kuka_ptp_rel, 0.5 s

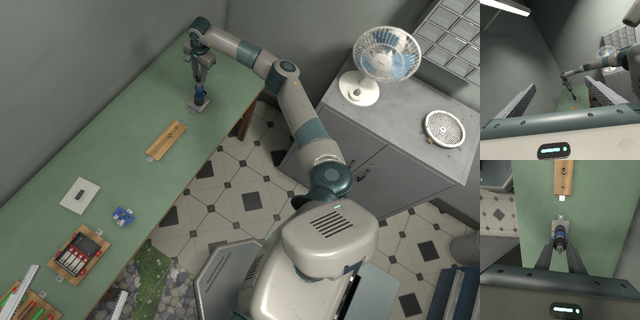R joints 72 49 -65 58 -106 93 -78, 703 -539 997, -1 0 -100, 100 -10 -1, 31. L joints 49 66 14 126 -47 64 -21, 383 259 1531, 30 -95 -7, -91 -26 -32, 128. Torso joints 820. Base. Camera 218 177 2094, 11 -40 -91, -84 -53 13

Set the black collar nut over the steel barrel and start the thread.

R: PTP_REL {A1 -0.30, A2 0.34, A3 -0.93, A4 0.22, A5 0.73, A6 -1.53, A7 -15.59}
R: GRIP(21.1)
